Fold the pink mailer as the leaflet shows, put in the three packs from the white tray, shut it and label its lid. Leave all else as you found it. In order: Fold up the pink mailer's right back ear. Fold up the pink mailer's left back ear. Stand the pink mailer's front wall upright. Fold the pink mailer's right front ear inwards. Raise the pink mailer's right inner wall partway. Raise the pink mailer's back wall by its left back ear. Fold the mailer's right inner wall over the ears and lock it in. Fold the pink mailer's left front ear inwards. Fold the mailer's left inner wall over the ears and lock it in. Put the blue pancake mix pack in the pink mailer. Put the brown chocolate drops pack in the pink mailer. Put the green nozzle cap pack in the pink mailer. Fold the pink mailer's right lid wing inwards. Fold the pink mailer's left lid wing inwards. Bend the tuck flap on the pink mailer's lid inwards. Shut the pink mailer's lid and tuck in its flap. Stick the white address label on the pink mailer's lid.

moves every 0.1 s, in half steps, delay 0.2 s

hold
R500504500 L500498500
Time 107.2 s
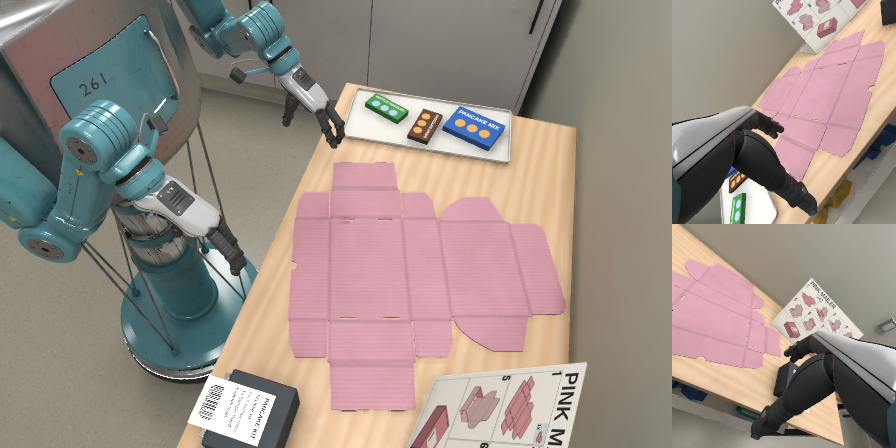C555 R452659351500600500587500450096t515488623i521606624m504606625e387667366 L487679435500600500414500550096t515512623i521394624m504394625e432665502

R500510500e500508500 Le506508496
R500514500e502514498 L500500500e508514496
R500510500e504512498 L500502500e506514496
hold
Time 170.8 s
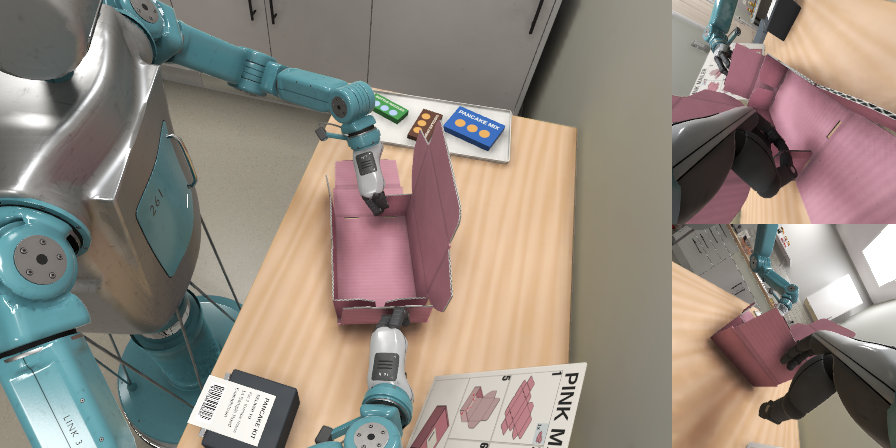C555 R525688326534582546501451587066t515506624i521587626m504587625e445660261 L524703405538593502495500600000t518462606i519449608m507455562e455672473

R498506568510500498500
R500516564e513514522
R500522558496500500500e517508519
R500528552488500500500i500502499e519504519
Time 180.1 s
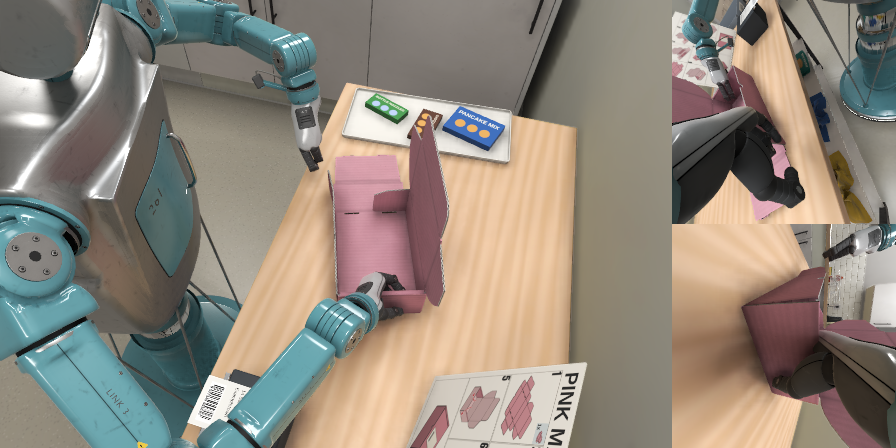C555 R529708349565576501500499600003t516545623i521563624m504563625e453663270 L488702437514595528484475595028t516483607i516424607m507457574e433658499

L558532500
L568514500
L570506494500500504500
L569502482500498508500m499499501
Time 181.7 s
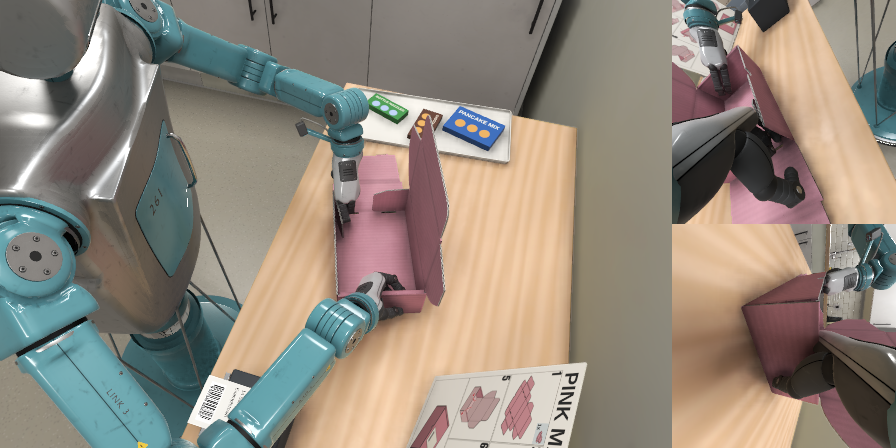C555 R529708349565576501499499600003t516545623i521563624m504563625e453663270 L503711413496597526484474595029t516483607i516423607m506456575e455671473

hold
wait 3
L514500508
L535500527
L542500548500500498500i500501500
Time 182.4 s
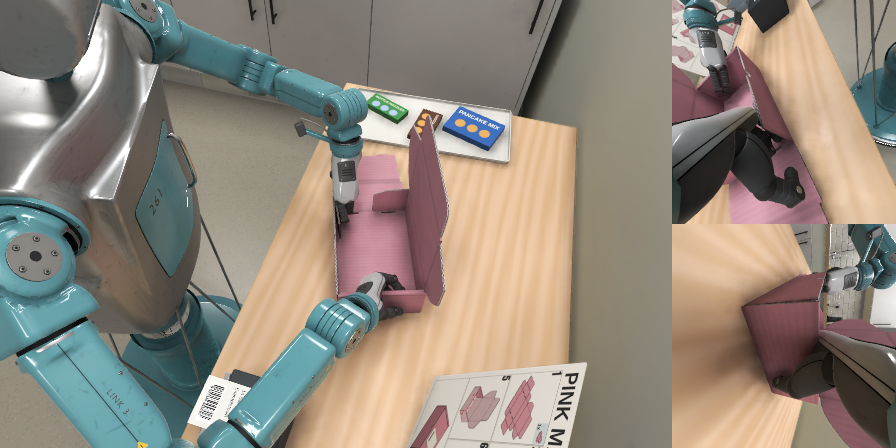C555 R529708349565576501499499600003t516545623i521563624m504563625e453663270 L504711414495597525484474595029t516483607i516423607m506456575e455671473

L534500559500500496500
L522498565500502492500
L508494566496504490500
L506492562488504490500
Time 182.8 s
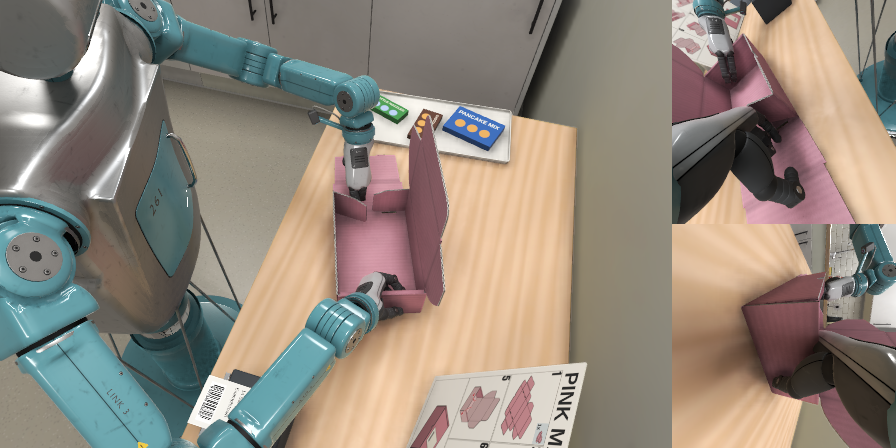C555 R529708349565576501499499600003t516545623i521563624m504563625e453663270 L510711425498597525484475595028t516483607i516423607m506456575e455667478

L514490553476504495500
L522488545466504499500
L525486541464504501500
L525488541464504501500
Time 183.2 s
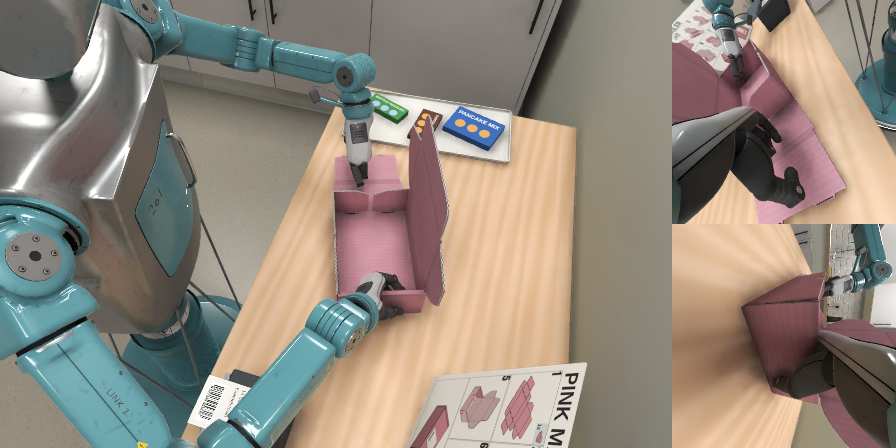C555 R529708349565576501499499600003t516545623i521563624m504563625e453663270 L513708436504599510486491599028t516483607i516424607m506456575e448665486

L527488541464502501500
L523490539464502501500
L519492533464504499500
L515496525464502497500
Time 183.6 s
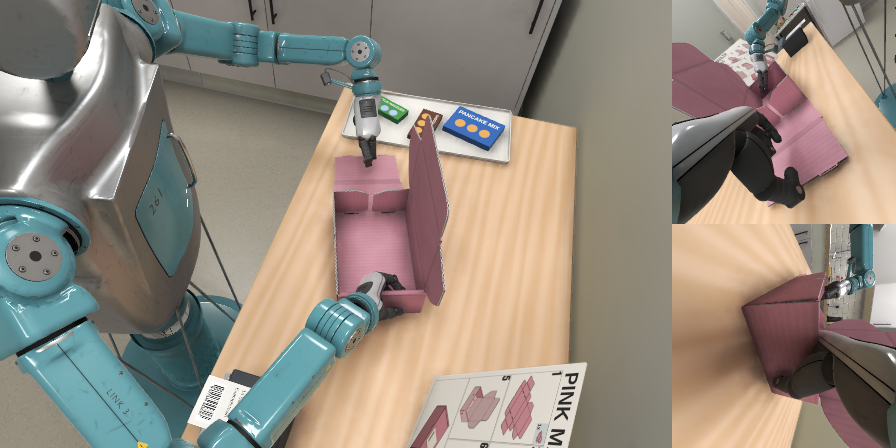C555 R529708349565576501500499600003t516545623i521563624m504563625e453663270 L518705444503598483488518598028t516483607i516424607m506456575e448665487

L509500514466500497500
L504502506474500497500
L502502502486500500500
L502502500
